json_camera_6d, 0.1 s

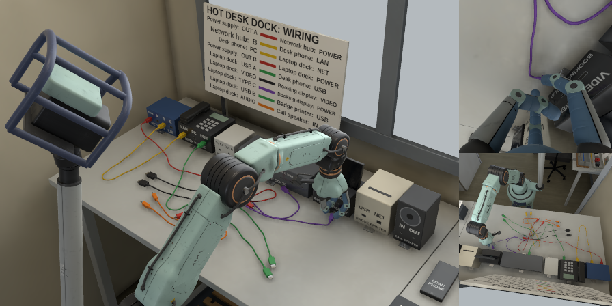R 285 173 1689, 8 81 59, 65 -49 58, 29, tips 0 28 103, 17 10 146, -17 9 147. Base. Camera 1179, -7 -81 -58
{"arm": {"position": [0.285, 0.173, 1.689], "rotation": [-0.756, -0.331, 0.564, 0.649, -0.489, 0.583], "gripper": 0.029, "thumb": [0.000, 0.028, 0.103], "index": [0.017, 0.010, 0.146], "middle": [-0.017, 0.009, 0.147]}, "base": [0.000, 0.000, 0.000]}

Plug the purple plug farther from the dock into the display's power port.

{"arm": {"position": [0.287, 0.174, 1.696], "rotation": [-0.800, -0.299, 0.520, 0.593, -0.525, 0.610], "gripper": 0.028, "thumb": [0.000, 0.028, 0.102], "index": [0.016, 0.010, 0.146], "middle": [-0.017, 0.009, 0.147]}, "base": [0.000, 0.000, 0.000]}
